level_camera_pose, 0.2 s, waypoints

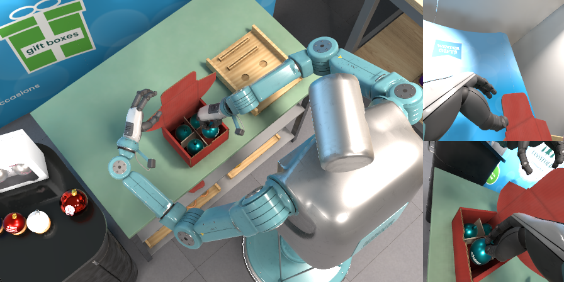R -8 1616 700, 0 100 0, -99 0 17, 2, tips 15 37 124, 24 53 125, 6 55 124. L -174 1438 693, 55 37 75, 21 81 -55, 56, tips 15 -12 124, 21 -82 125, 4 -83 125. Base. Camera 1736, 0 93 37, 100 0 0
R498904425500600500401500517002t500500500i500500500m500500500 L457860423555537575521581445056t500500500i500500500m500500500 B500500500

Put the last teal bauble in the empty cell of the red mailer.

R498912425500600500401500517000t501507498i498496498m500496498 Li500499500
